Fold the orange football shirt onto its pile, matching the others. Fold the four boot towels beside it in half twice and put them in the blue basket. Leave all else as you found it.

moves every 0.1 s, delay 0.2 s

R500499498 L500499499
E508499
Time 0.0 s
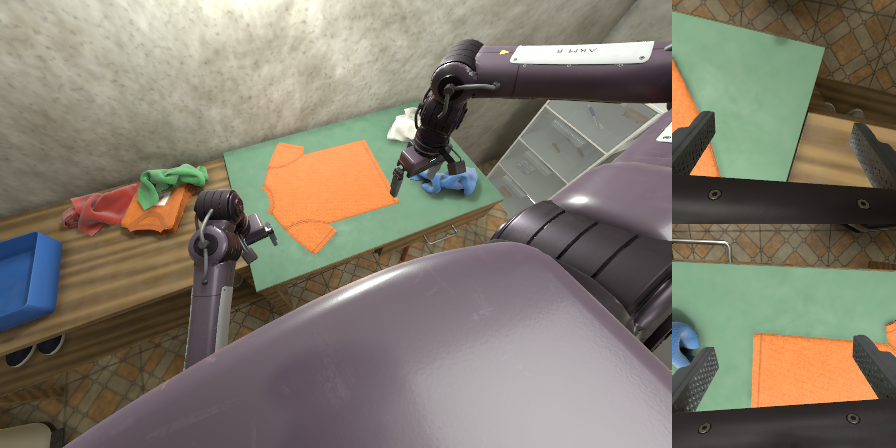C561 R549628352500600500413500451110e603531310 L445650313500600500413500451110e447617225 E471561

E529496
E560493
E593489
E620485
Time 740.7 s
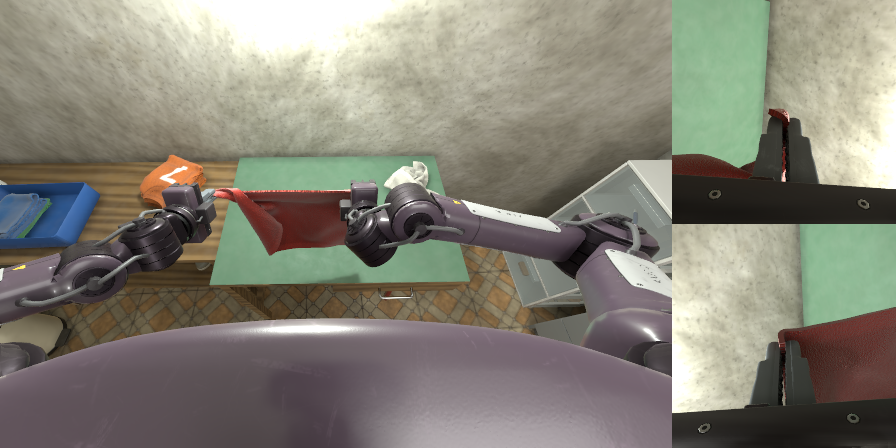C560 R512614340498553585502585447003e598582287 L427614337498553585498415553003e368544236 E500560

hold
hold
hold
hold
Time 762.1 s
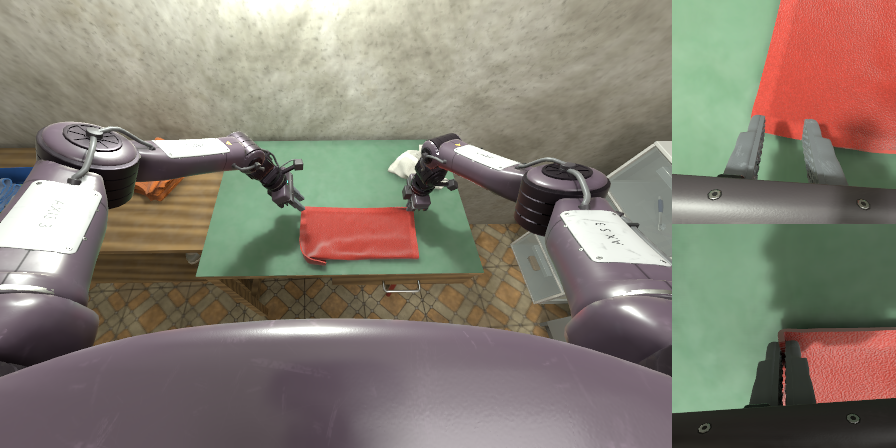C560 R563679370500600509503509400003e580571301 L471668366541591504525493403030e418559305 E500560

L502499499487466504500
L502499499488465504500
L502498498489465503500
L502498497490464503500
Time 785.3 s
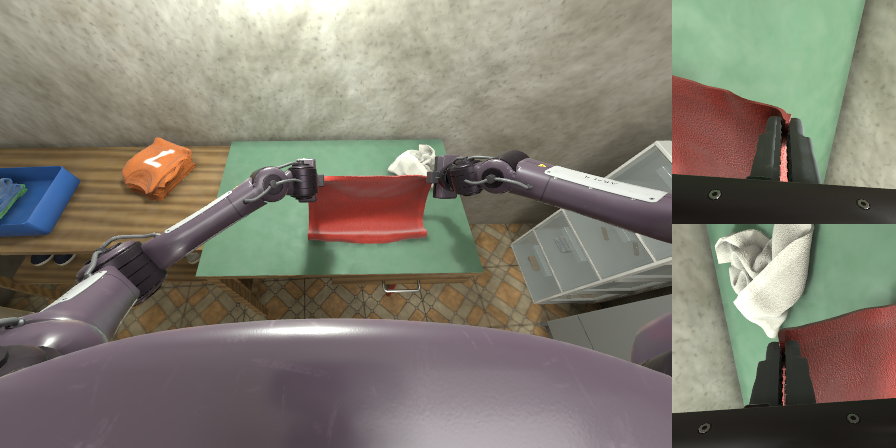C560 R572644376498576565502565424003e617558277 L479645374498575566498434575005e412595281 E500560

R499486496501500499500e502494499 L499486496501500500500
R500486496502500499500e502492499 L500486495
R499487495e503495497 L499487495502500500500
R499486494501500500500e503497496 L499487495
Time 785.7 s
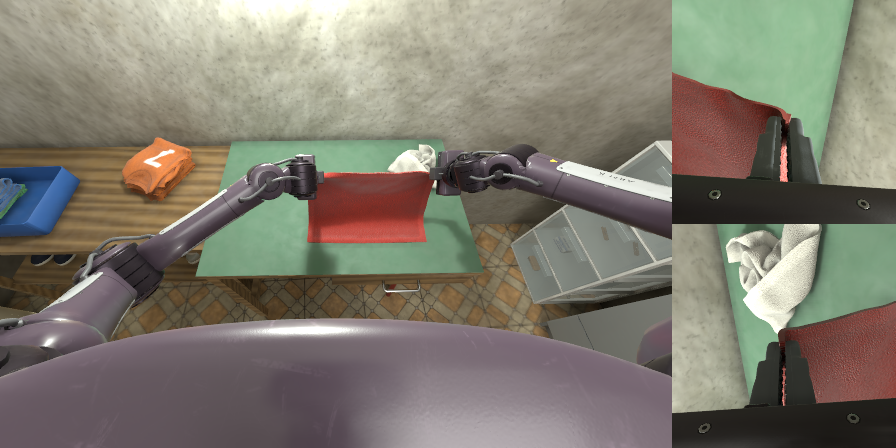C560 R572638375498574567503567426003e619555275 L480639372498574567498433574005e411596280 E500560

R500487494501500500500 L499487495
R499487494 L500487494501500500500
R499487494501500500500 L499489493
R499488494 L499489494501500500500
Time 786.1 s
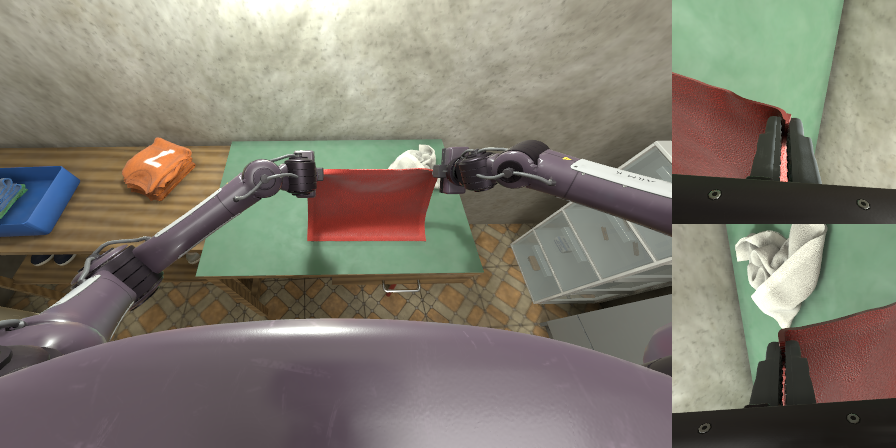C560 R572633373498574568502568426003e621553272 L480633370498573568498432573005e410596279 E500560

R499490494501500500500 L499490494501500500500
R500491494 L499490494
R499491494501500500500 L499492494501500500500
R499492496 L500493495
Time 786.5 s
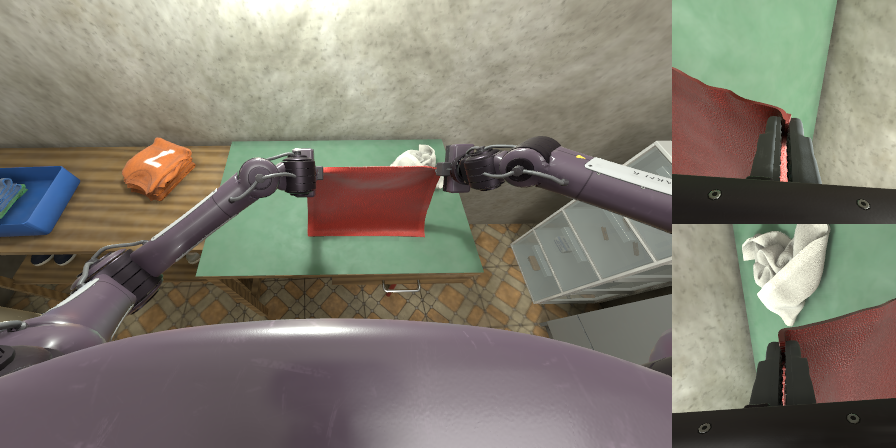C560 R572629371498573568502568427003e622552269 L480630368498573569498431573005e410598278 E500560

R499496497501500500500
hold
R499499499
hold
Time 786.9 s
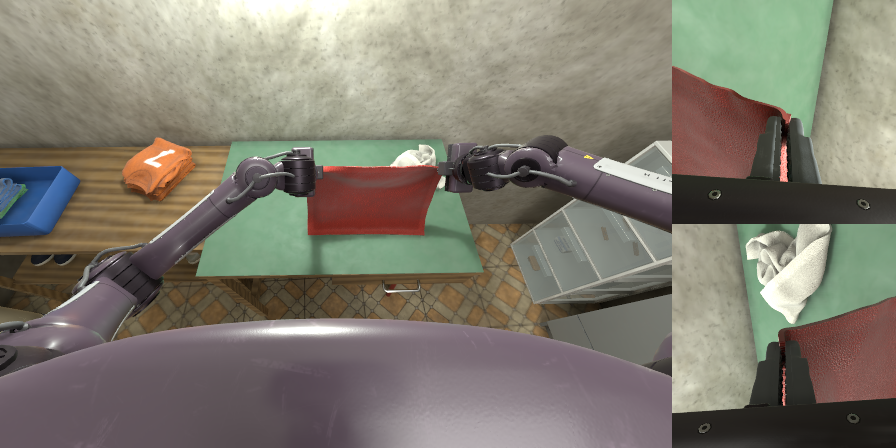C560 R572627370498572569502569428003e623551268 L480628367498572569498431572005e410598277 E500560

hold
hold
hold
hold
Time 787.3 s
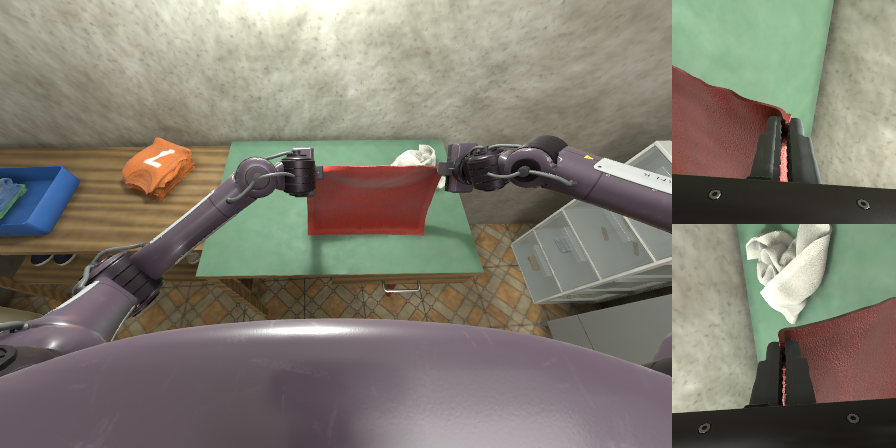C560 R572627370498572569502569428003e623551268 L480628367498572569498431572005e410598277 E500560

hold
hold
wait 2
R499501500 L498501500
R499504501 L498503502
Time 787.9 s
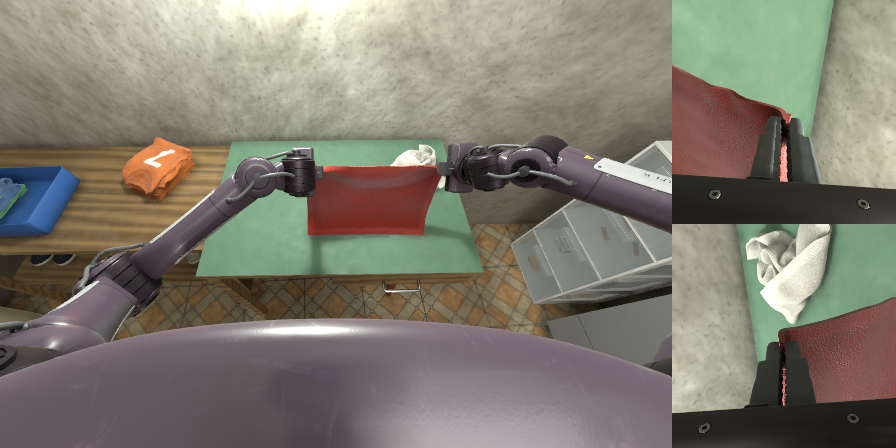C560 R572627370498572569502569428003e623551268 L480628367498572569498431572005e410598277 E500560

R498506502 L498505504
R498506503500501500500 L499505505500500500500
R498506503499501500500 L499505504
R498506503 L499505504
